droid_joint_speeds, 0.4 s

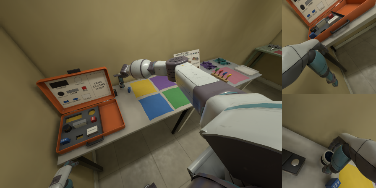R joints 89 36 -99 61 -120 39 -124, 929 -293 874, 2 8 -100, 98 -17 0, 80, tips 21 8 153, 30 108 155, 6 108 154. L joints -17 13 6 136 16 -69 -1, 368 258 803, 0 1 -100, -99 12 0, 119, tips 21 14 152, 30 -130 154, 6 -130 154. Torso joints 542. Base. Head -32 45. Camera 132 -43 1523, 60 -38 -71, -53 -85 0

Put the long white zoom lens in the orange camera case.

[0.00, 0.00, 0.00, 0.00, 0.00, 0.00, 0.00, 0.49, 0.000, 0.029, 0.000, 0.000, -0.025, 0.000, 0.000, -0.027, 0.000, 0.00, 0.00, 0.00, 0.00, 0.00, 0.00, 0.00, 0.00, 0.000, 0.000, 0.000, 0.000, 0.000, 0.000, 0.000, 0.000, 0.000, 0.000, 0.000, 0.000, 0.000, 0.00, 0.00]
